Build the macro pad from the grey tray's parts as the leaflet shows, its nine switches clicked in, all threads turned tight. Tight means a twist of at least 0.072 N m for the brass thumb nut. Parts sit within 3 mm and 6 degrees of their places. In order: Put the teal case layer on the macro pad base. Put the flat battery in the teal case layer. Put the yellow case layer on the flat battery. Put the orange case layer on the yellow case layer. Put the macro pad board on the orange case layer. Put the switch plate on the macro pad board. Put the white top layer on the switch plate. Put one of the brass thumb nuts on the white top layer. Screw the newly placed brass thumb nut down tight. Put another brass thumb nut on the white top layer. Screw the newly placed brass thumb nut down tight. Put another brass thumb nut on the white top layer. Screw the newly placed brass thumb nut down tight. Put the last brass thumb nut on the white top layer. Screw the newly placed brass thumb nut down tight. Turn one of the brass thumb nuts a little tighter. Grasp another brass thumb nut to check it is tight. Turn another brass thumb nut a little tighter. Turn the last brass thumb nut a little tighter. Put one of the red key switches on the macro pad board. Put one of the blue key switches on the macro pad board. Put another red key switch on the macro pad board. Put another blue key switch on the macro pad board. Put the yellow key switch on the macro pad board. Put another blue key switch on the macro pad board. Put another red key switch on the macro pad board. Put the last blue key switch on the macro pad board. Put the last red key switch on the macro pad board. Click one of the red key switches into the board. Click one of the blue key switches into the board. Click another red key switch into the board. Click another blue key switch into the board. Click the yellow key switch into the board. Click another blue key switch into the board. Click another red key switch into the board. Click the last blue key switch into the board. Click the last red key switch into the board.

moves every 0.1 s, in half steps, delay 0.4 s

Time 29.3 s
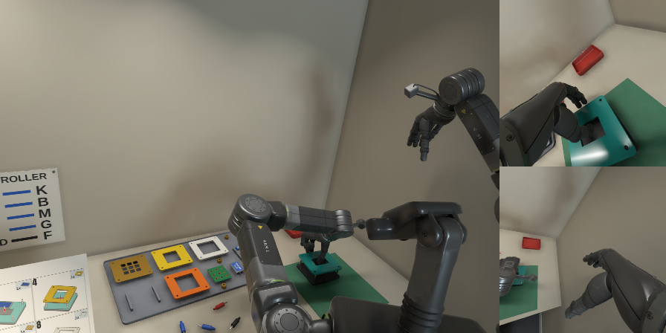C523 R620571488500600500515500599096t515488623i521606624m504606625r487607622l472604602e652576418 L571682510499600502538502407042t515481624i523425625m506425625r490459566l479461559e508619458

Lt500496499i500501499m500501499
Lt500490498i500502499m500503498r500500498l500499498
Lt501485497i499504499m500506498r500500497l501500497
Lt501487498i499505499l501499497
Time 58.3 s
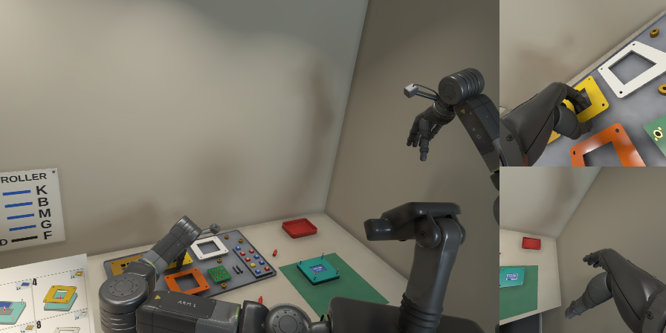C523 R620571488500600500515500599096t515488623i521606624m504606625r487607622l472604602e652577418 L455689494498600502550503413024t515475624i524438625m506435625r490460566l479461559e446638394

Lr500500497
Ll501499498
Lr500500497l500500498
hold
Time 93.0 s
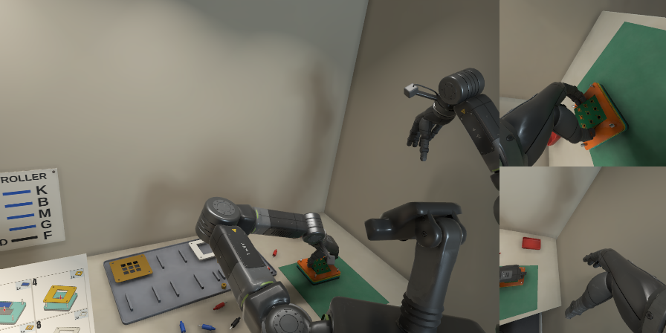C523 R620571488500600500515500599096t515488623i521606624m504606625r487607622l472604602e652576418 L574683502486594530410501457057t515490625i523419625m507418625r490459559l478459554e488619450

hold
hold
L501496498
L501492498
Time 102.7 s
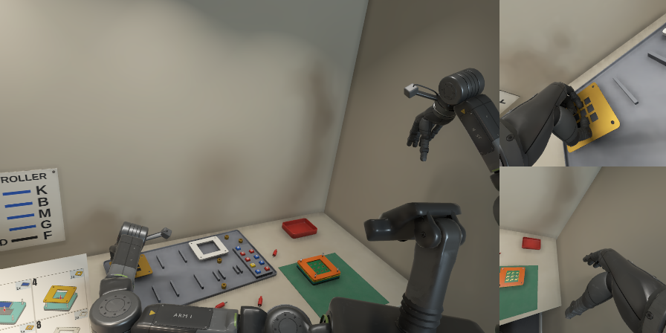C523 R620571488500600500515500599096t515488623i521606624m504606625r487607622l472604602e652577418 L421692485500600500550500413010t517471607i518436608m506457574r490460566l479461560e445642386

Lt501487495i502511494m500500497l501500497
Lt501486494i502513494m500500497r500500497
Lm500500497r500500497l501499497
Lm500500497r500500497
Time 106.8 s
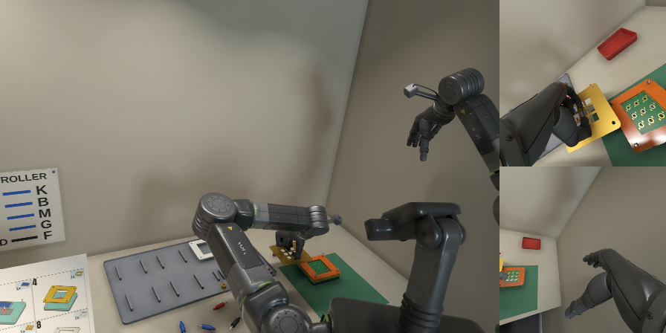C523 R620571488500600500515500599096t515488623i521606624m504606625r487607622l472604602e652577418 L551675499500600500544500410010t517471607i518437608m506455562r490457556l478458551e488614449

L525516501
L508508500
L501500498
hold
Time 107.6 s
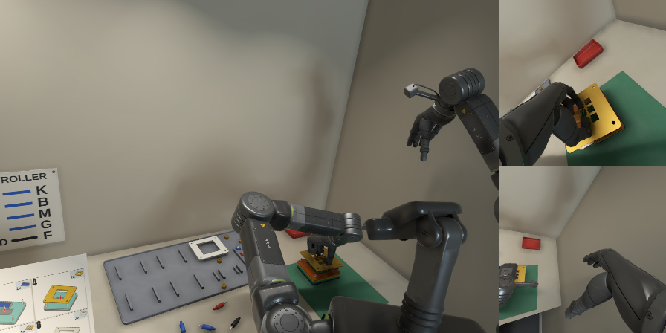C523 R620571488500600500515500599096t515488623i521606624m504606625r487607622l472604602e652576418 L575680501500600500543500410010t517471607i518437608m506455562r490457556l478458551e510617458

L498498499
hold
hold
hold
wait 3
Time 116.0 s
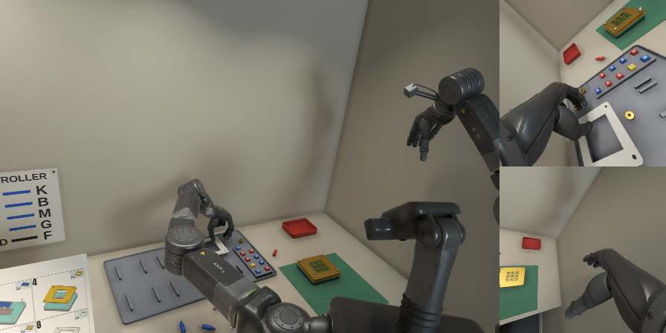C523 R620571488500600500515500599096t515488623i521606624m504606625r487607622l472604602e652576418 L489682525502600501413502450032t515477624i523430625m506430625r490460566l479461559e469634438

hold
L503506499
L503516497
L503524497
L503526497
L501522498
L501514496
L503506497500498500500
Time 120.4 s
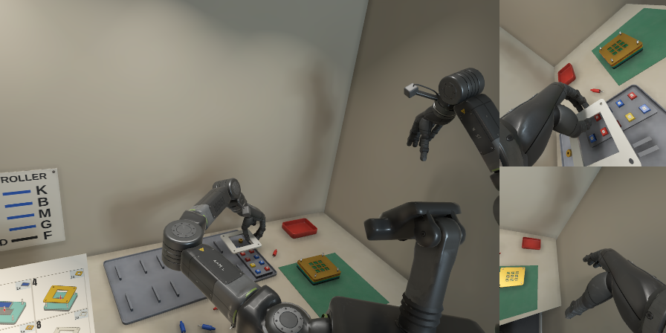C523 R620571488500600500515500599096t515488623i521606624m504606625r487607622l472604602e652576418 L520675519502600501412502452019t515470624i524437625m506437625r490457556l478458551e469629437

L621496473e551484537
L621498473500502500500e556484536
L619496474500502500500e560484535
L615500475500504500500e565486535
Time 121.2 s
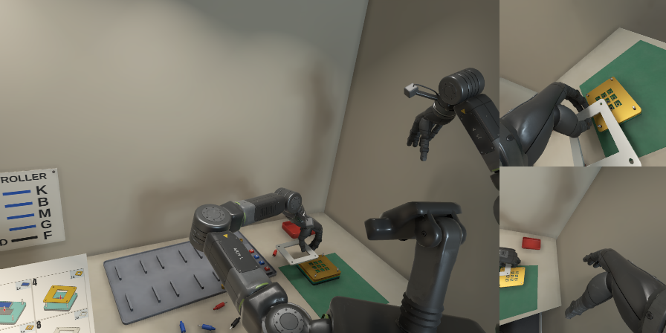C523 R620571488500600500515500599096t515488623i521606624m504606625r487607622l472604602e652576418 L567675510502600501411502455019t515470624i524437625m506437625r490457556l478458551e485623449

hold
hold
hold
hold
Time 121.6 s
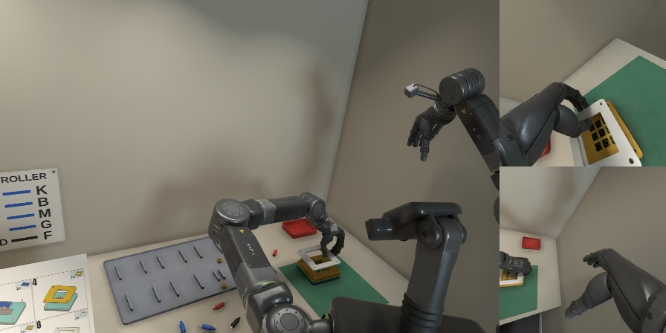C523 R621571488500600500515500599096t515488623i521606624m504606625r487607622l472604602e652577418 L583677507502600501410502456019t515470624i524437625m506437625r490457556l478458551e495622454

hold
hold
L499498497
hold
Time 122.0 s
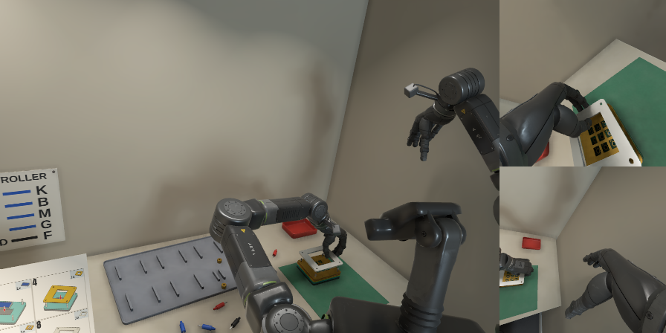C523 R620571488500600500515500599096t515488623i521606624m504606625r487607622l472604602e652576418 L584677506502600501410502456019t515470624i524437625m506437625r490457556l478458551e496621455

hold
L501498498
hold
hold
L501498498
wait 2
L503502499500502500500
L503508499498502499500
L503516499496500501500
L504520499496500501500
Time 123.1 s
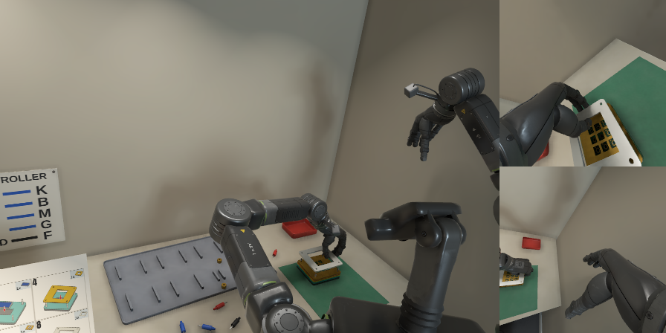C523 R620571488500600500515500599096t515488623i521606624m504606625r487607622l472604602e652576418 L584677506502600501410502456019t515470624i524437625m506437625r490457556l478458551e496621454

L504518499496500501500
L503514499
L501510498501500498500
L499510497503500497500
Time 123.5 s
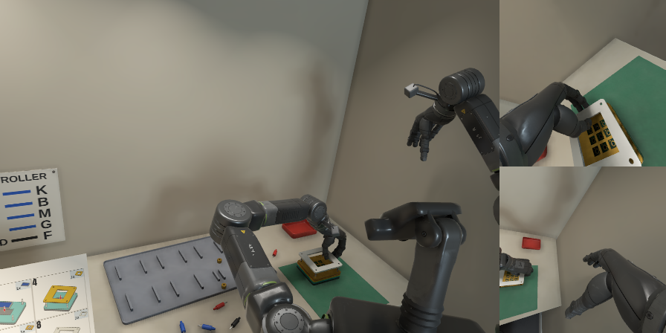C523 R620571488500600500515500599096t515488623i521606624m504606625r487607622l472604602e652576418 L584679506502600500410502457019t515470624i524437625m506437625r490457556l478458551e496623455

L499506497504500495500
L499504497504500493500
hold
hold
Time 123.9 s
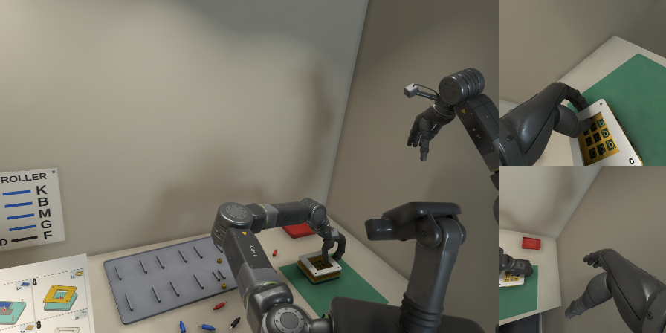C523 R620571488500600500515500599096t515488623i521606624m504606625r487607622l472604602e652576418 L585682507502600498410501457019t515470624i524437625m506437625r490457556l478458551e497625456

hold
hold
Lt502488497m499504499
Lt501494498i500503499m500502499
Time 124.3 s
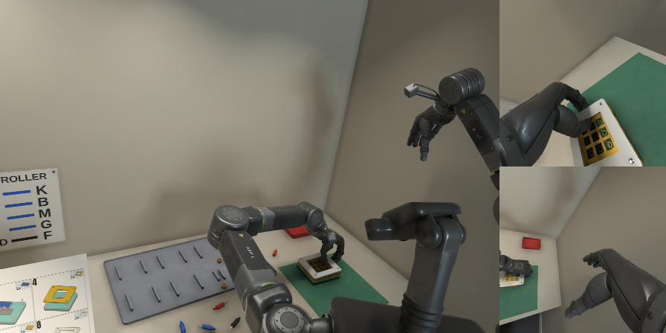C523 R620571488500600500515500599096t515488623i521606624m504606625r487607622l472604602e652576418 L584684507506600500410506457019t515470624i524437625m506437625r490457556l478458551e495627455

Lt500501500i500501500m501500500
Li500499500m500499500
Lt500502500i500498500m500499500
Lt500502500i500497500m500498500
Lt500503500i500497500m500497500
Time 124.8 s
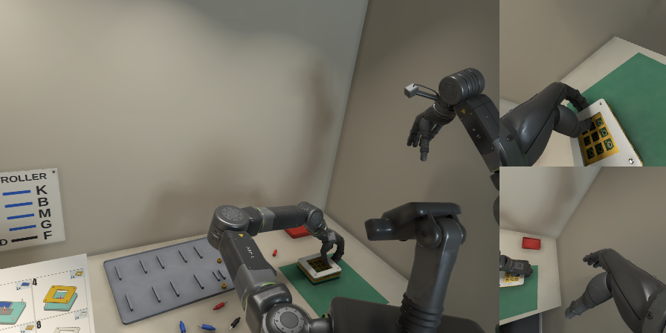C523 R620571488500600500515500599096t515488623i521606624m504606625r487607622l472604602e652576418 L584684507506600500410506457019t515471624i524437625m506436625r490457556l478458551e495627455

Lt500506500i500495500m500495500r500501504l500501501
Lt500507500l501502505
Lr500502507l500501504
Lt500501500l500501503
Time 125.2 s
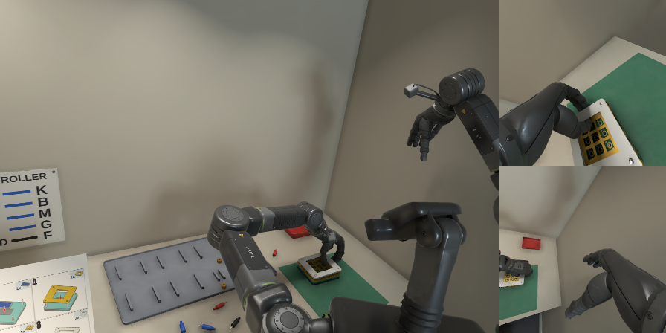C523 R620571488500600500515500599096t515488623i521606624m504606625r487607622l472604602e652576418 L585684507506600500410505457023t515472624i524434626m507435625r490457556l478458551e495627455

L501494498t500499500r500500503l500500502
L501490498t500498500r500500502
L501480498r500500502l500500502
L503468499501500504500
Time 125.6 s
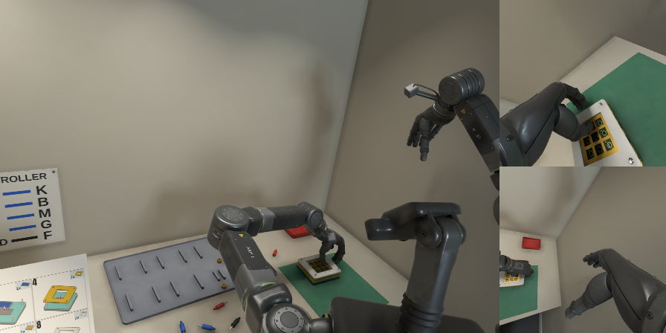C523 R620571488500600500515500599096t515488623i521606624m504606625r487607622l472604602e652576418 L584684507506600500410505457034t515479624i524430625m507430625r490459562l478460555e495627455

L503458499500500508500r500501501l500500502e515470500
L503454497499500510500
L503464499500500508500r500500501
L501482498l501501501
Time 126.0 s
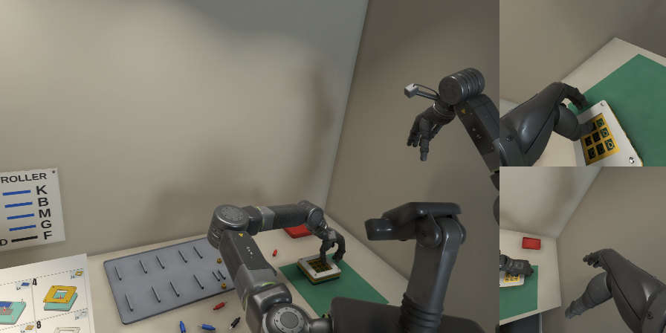C523 R620571488500600500515500599096t515488623i521606624m504606625r487607622l472604602e652576418 L584682507506600500410505457032t515477624i524430625m507430625r490459565l478460557e495626455

hold
L501496498
hold
hold
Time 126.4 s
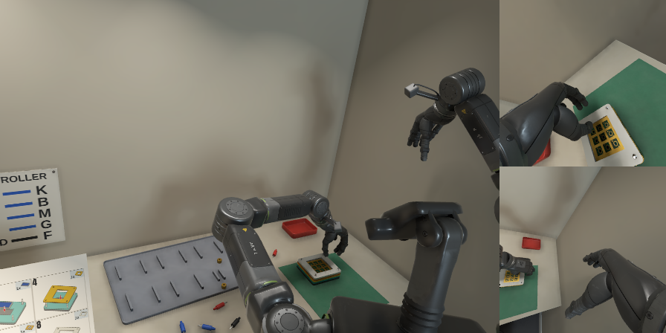C523 R620571488500600500515500599096t515488623i521606624m504606625r487607622l472604602e652576418 L585675507500600500410500457032t515477624i524430625m507430625r490460566l478460559e497621455

hold
hold
hold
hold
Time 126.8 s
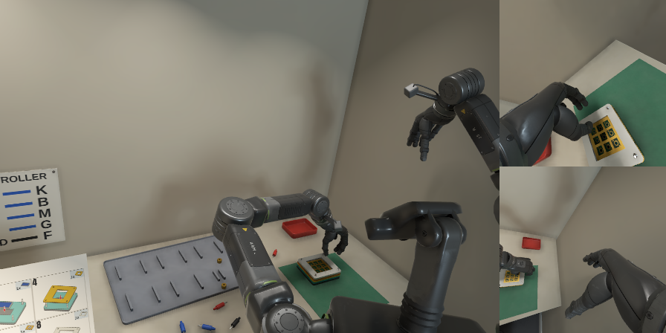C523 R620571488500600500515500599096t515488623i521606624m504606625r487607622l472604602e652576418 L585674507500600500410500457032t515477624i524430625m507430625r490460566l479461560e497620455

L484498497500492500500t500496500i500505500m500505500
L465498498500482500500
L432498496500468500500
L408498494500456500500t500499500m500501500e433478460
L389498495500446500500t500495499i499503499m500502499r500500498l500500499e424474449
L384496496500444500500t500501500i500501500m499500500r499500500l500499500e426480448
L380498494500442500500t500497500i500502500m500502500r500500499e431490445
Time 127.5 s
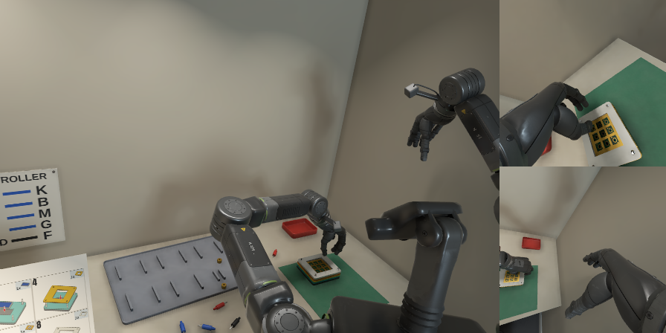C523 R621571488500600500515500599096t515488623i521606624m504606625r487607622l472604602e652576418 L582674507500600500412500452026t515474624i524433626m507434625r490460566l479461560e495620454

L380498494500442500500t499501501i500499501m500499501r500500501l500500501e434500444
L380498494500440500500t500498500i500501500m500501500l500501500e441504446
L382498495499440502500t500501500i500499500m500499500e447508448
L382496497499442502500m500499500e453510450
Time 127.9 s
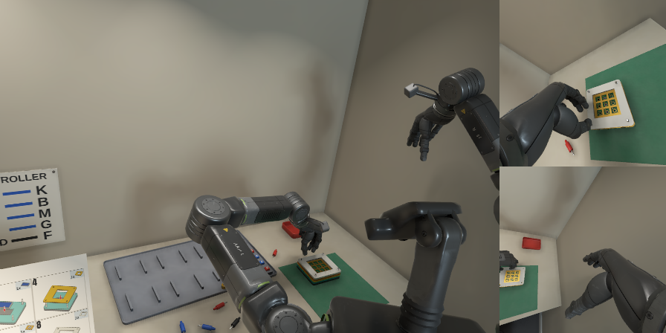C523 R620571488500600500515500599096t515488623i521606624m504606625r487607622l472604602e652576418 L561674506500600500433500426020t516471623i523436625m506436625r490460565l479461559e480615444

L382498497499442502500e458514454
L382496495499442502500i500499500e462516455
L382498495499442502500e467516458
L384502496499442502500e470520461
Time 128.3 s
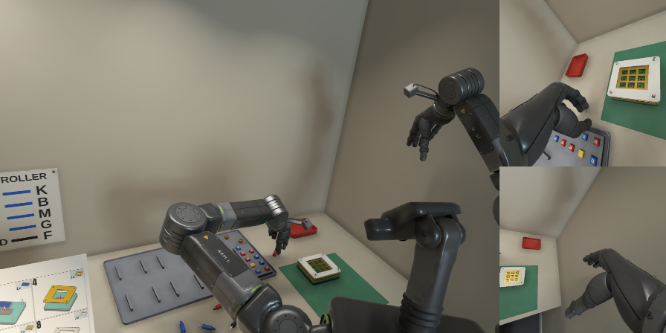C523 R620571488500600500515500599096t515488623i521606624m504606625r487607622l472604602e652576418 L537674505501600500468501405020t515471624i524436625m506436625r490460566l478461560e467616433

L390508497500446500500e476518468
L409524495499454502500
L428536497499464502500
L453538496499476502500e490524493
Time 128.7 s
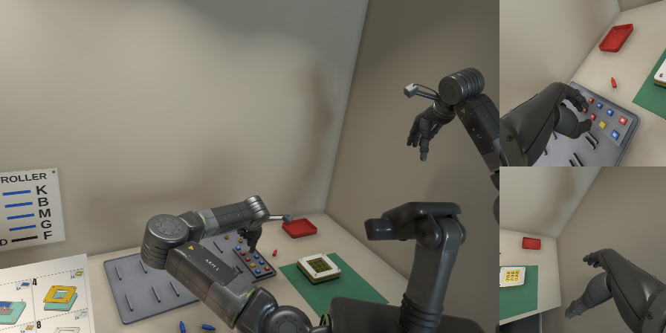C523 R620571488500600500515500599096t515488623i521606624m504606625r487607622l472604602e652576418 L513675504500600500507500400022t515472624i524435625m506435625r490460566l478461559e459619423

L471528497500486500500e494522498
L488514498
hold
hold
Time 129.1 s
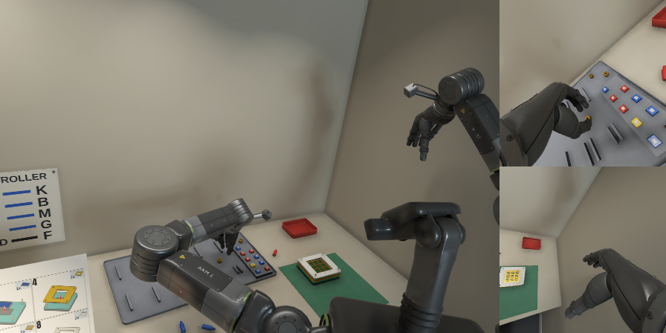C523 R620571488500600500515500599096t515488623i521606624m504606625r487607622l472604602e652576418 L494679504500600500539500408022t515472624i524435625m506435625r490460566l478461559e455623418

hold
hold
hold
L505496497
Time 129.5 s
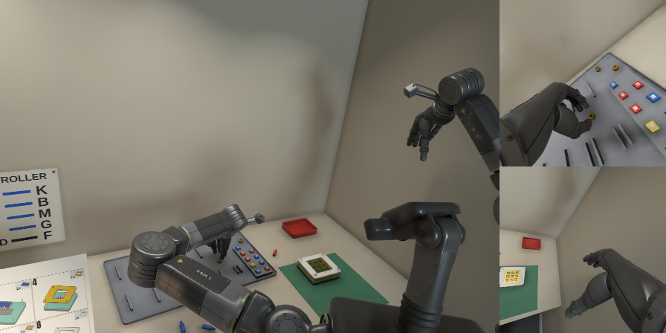C523 R620571488500600500515500599096t515488623i521606624m504606625r487607622l472604602e652576418 L490683504500600500545500410022t515472624i524435625m506435625r490460566l478461559e454626417

hold
hold
hold
hold
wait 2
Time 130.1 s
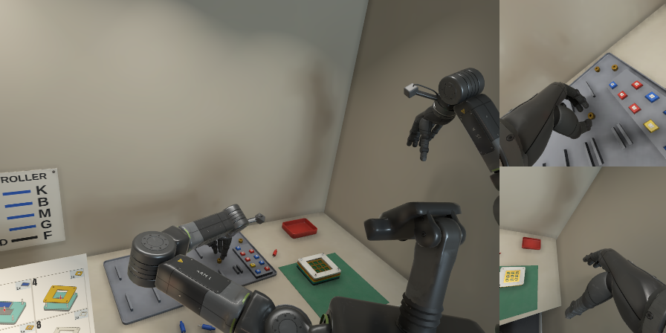C523 R620571488500600500515500599096t515488623i521606624m504606625r487607622l472604602e652576418 L490683504500600500544500410022t515472624i524435625m506435625r490460566l478461559e455626417

L501504498
L501512498499498502500
L501522498
L501526498
L501522496
L501514496
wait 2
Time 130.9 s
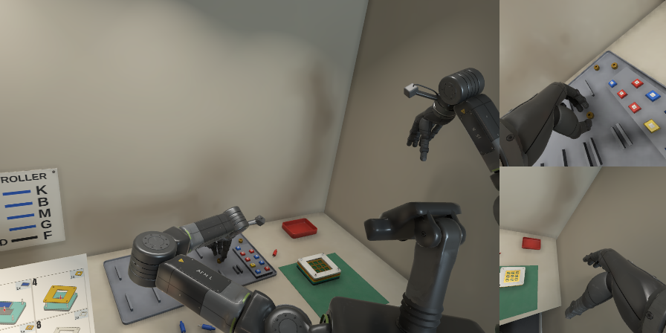C523 R620571488500600500515500599096t515488623i521606624m504606625r487607622l472604602e652576418 L490686504500600500545500411022t515472624i524435625m506435625r490460566l478461559e455626418

hold
Lt500498500i500503500m500503500
Lt500496500i500505500m500505500
Li500505500m500505500
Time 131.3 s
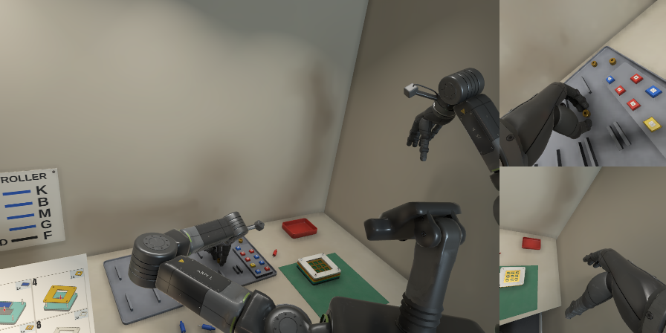C523 R620571488500600500515500599096t515488623i521606624m504606625r487607622l472604602e652576418 L490690504500600499545500411022t515472624i524435625m506435625r490460566l478461559e455627418

Lt500497501i500506500m500505500
Lt500497501i500506500m500505500
Lt500496500i500506500m500505500
Lt500499500i500501500m500505500
Lt500497499i500502499m500501499
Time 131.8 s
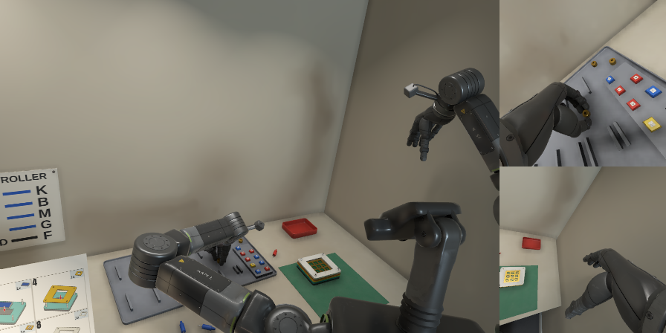C523 R620571488500600500515500599096t515488623i521606624m504606625r487607622l472604602e652576418 L490690504500600500545500411015t515469624i524439626m506439625r490460566l478461559e455627418

Lt500492498i499504499m500502499r500500499l500499500
Lt501488497i499506498m500503498r500500497l501499498
hold
Li499506498m499504498r500500497l501500497
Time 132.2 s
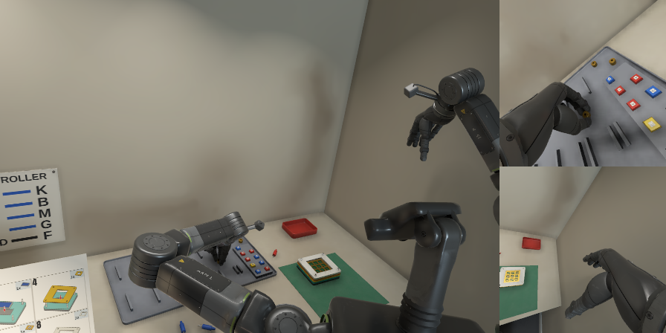C523 R620571488500600500515500599096t515488623i521606624m504606625r487607622l472604602e652576418 L490689504500600500545500411010t515468625i524443626m506444626r490460566l478461559e455627418

Lr500500497
Lr500500497l500500498
Li498506498m500504498r500500497l500500498
hold
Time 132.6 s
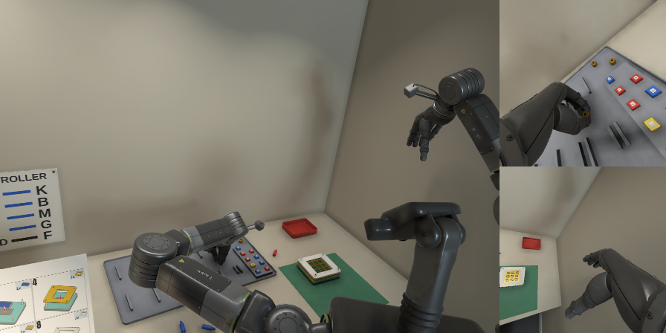C523 R620571488500600500515500599096t515488623i521606624m504606625r487607622l472604602e652576418 L490690504500600500545500411008t515466625i524444626m507444625r490460564l479461558e455627418

Lr500499497l500499498
L503494499l500499498
L503488499t501489497r500499498l500499498
L503480499i498507498r499499498l500499498
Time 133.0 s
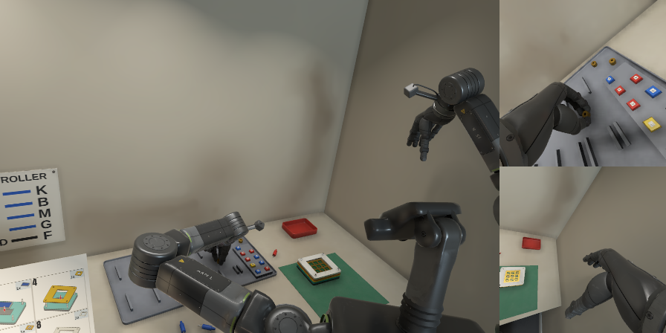C523 R620571488500600500515500599096t515488623i521606624m504606625r487607622l472604602e652576418 L490690504500600500545500411007t515466625i524444626m506444625r490460560l479461555e455627418

L504470499m500505498
L511462499502498501500r500499499l500499499
L527456500502496501500r500498499
L551452503500490500500t502488496
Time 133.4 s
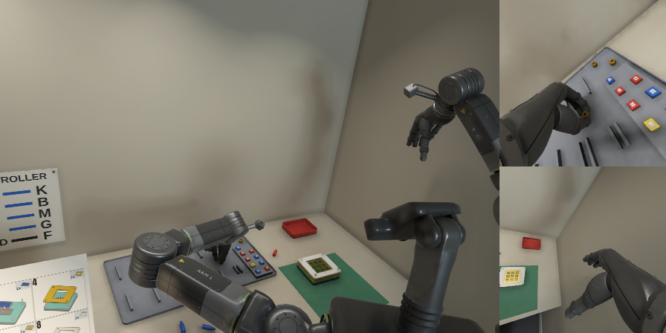C523 R620571488500600500515500599096t515488623i521606624m504606625r487607622l472604602e652576418 L490689504500600500545500411007t515466625i524444626m506444625r490459558l478459552e455627418

L577456509500486500500e544458555
L597470511500482500500
L607484512500478500500
L614492512500476500500
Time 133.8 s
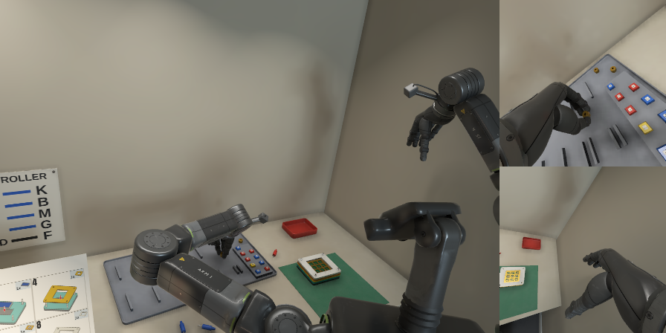C523 R620571488500600500515500599096t515488623i521606624m504606625r487607622l472604602e652576418 L494681504500600500547501412007t515466625i524444626m506444625r490457556l478458551e455626419

L616496511500478500500i498509497e596472582
L618498511500478500500t501488496e602472576
L618496511500478500500
L618496511500478500500
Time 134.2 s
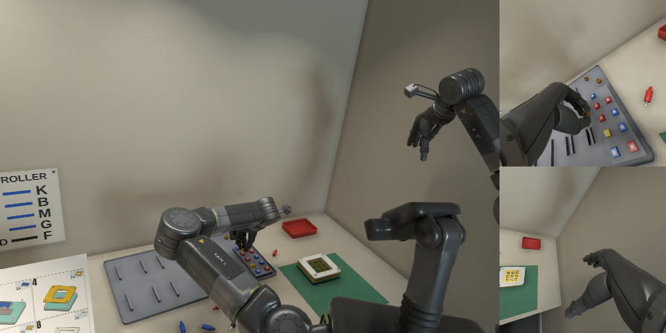C523 R620571488500600500515500599096t515488623i521606624m504606625r487607622l472604602e652577418 L512677507500600500558500419007t515466624i524444626m506444625r490457556l478458551e466618432

L618498511500478500500
L617498513500478500500e621504548
L617498513500476500500e630506540
L615496513501476498500e629508529
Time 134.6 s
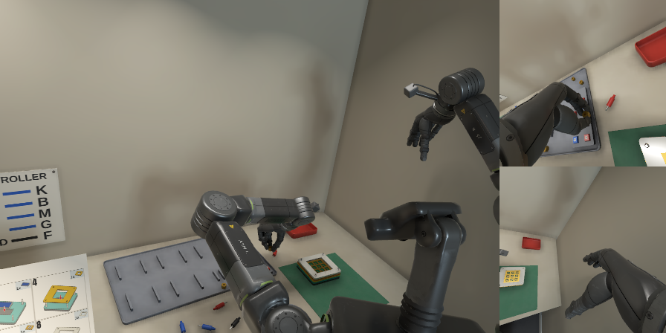C523 R620571488500600500515500599096t515488623i521606624m504606625r487607622l472604602e652576418 L535676510500600500570500429007t515466624i524444626m506444625r490457556l478458551e485613447

L612498511503478499500e626516520
L606498510503480499500e626518512
L588500506500484500500
L561502504500488500500
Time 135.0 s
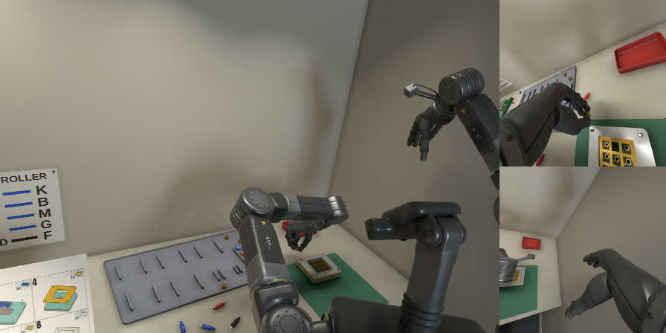C523 R620571488500600500515500599096t515488623i521606624m504606625r487607622l472604602e652576418 L559677513500600500581500441007t515466624i524444626m506444625r490457556l478458551e509613457

L534500504
hold
L501498498
hold
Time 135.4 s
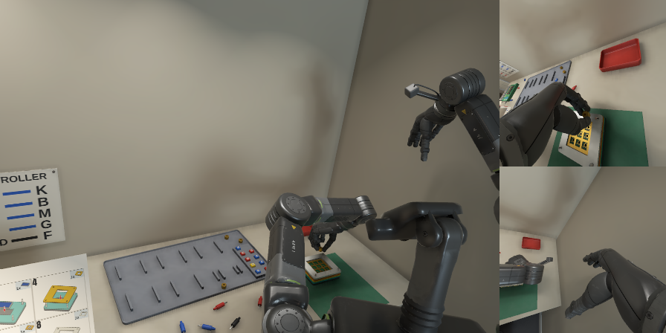C523 R621571488500600500515500599096t515488623i521606624m504606625r487607622l472604602e652576418 L578677515500600500588500452007t515466624i524444626m506444625r490457556l478458551e533616460

hold
hold
L499498497500498500500
hold
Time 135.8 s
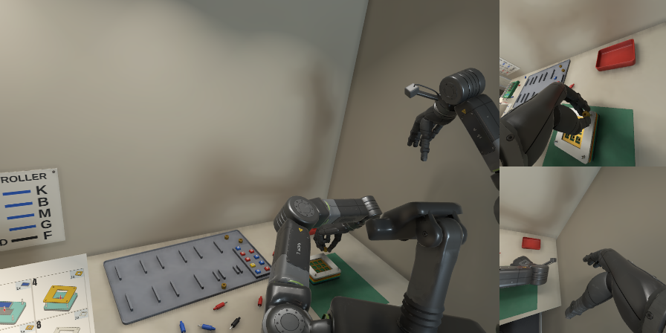C523 R621571488500600500515500599096t515488623i521606624m504606625r487607622l472604602e652576418 L581677515500600500588500453007t515466624i524444626m506444625r490457556l478458551e539618459

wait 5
L496498499
hold
hold
hold
L498500499502500501500
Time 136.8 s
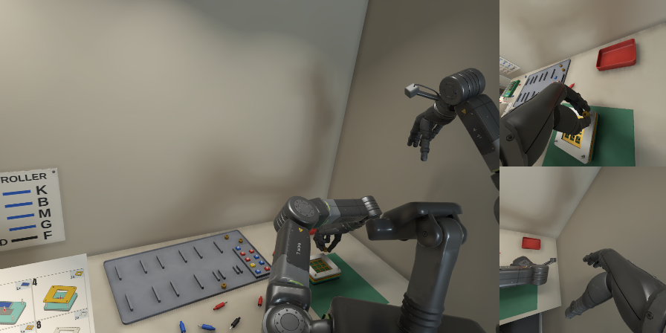C523 R621571488500600500515500599096t515488623i521606624m504606625r487607622l472604602e652576418 L581677515500600500589500454007t515466624i524444626m506444625r490457556l478458551e539618459

L496504499504500501500
L494508500506500502500
L494512500506500502500
L496512499504502501500
L499510497502506501500
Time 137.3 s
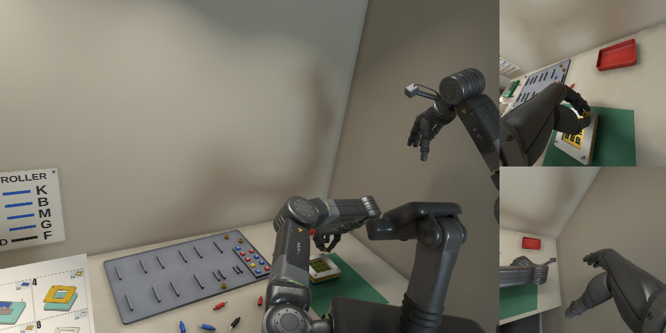C523 R621571488500600500515500599096t515488623i521606624m504606625r487607622l472604602e652576418 L581677516500600500589500454007t515466624i524444626m506444625r490457556l478458551e538618459

L499506497503518499500
L499506497500528500500
L499508497500536500500
L501508498500538500500
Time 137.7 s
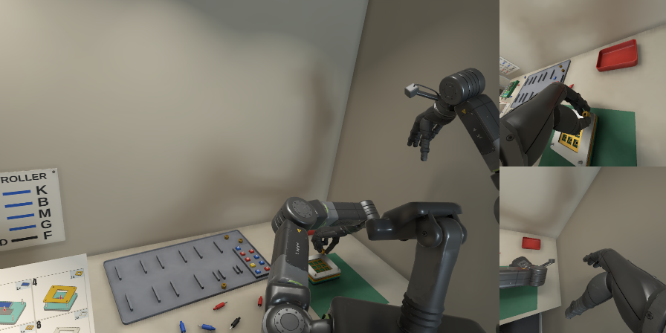C523 R621571488500600500515500599096t515488623i521606624m504606625r487607622l472604602e652576418 L580680516499600503589503454007t515466624i524444626m506444625r490457556l478458551e538619460

L501510498498534499500
L499510497498526499500e479494500
Le490494499
L499508496500506500500
